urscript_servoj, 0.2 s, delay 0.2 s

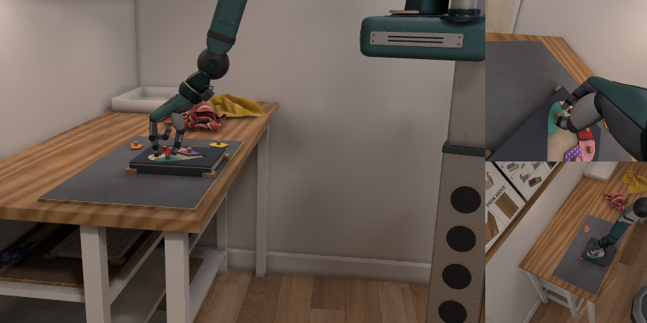R joints -25 65 98 -19 1, 577 261 862, 0 1 -100, 91 42 0, 9, tips 15 30 124, 15 64 126, 6 43 73. Torso joints 803. Camera -166 1413 1207, 41 -87 -26, -90 -43 1
servoj([-0.4399, 1.1292, 1.7064, -0.3402, 0.0093])
rq_move(232)
set_thumb([0.015, 0.030, 0.124])
set_index([0.015, 0.064, 0.126])
set_middle([0.006, 0.043, 0.073])
set_torso([0.803])

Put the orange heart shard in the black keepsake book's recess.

servoj([-0.3344, 1.1358, 1.5931, -0.2340, 0.0109])
rq_move(231)
set_middle([0.006, 0.043, 0.074])
